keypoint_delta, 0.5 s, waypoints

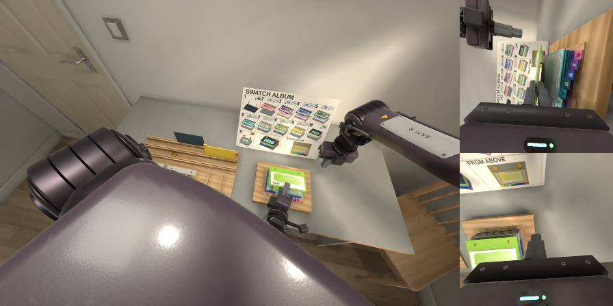R 383 599 315, 1 100 0, 98 0 -21, 0. L 225 638 235, 45 23 86, -5 97 -23, 5. Base. Head 39 58. Camera 753, 0 85 53, 100 0 0

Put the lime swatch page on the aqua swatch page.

R500500500500500500500500500 L499512500500515496501485503 B500500500
